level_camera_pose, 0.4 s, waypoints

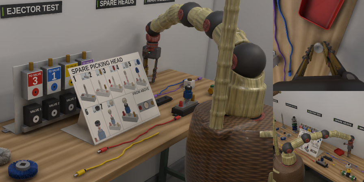R 114 662 2119, -1 100 0, -90 -1 43, 35. Base. Camera 692, 2 33 94, 100 -6 0
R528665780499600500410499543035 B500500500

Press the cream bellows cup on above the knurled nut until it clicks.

R529662779499600500409499541000
